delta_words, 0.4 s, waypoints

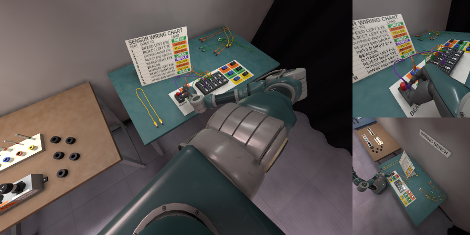R 35 638 481, -60 73 32, 47 0 88, 2, tips 14 34 124, 16 58 126, 7 45 63, -10 43 56, -22 42 51. Base. Head -44 64. Camera 720, 0 90 44, 100 0 0

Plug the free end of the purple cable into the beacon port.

R down 4 near 2 close 2t502512496i502488496m500500500r500500500l501499501 B500500500 E500500
